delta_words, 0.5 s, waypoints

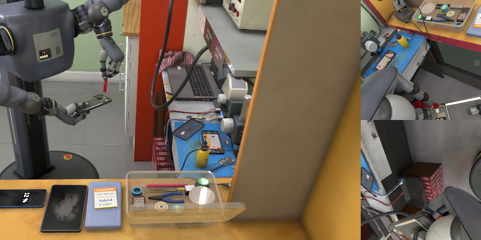R -273 790 1235, 65 -9 75, 21 98 -6, 1, tips 15 37 124, 21 53 125, 4 53 126, -12 49 120, -27 49 109. L -211 675 1289, -25 97 -6, -87 -20 45, 0, tips 16 -41 125, 26 -53 127, 6 -50 124, -10 -41 60, -21 -41 54. Camera 1711, 6 55 83, 99 -10 0

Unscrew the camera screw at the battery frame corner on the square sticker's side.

R right 0 tipaway 0 close 1t501528487i498479489m500496498r501494497l500500500 L down 8t500494498i497505498m500501500r500500500l500500500
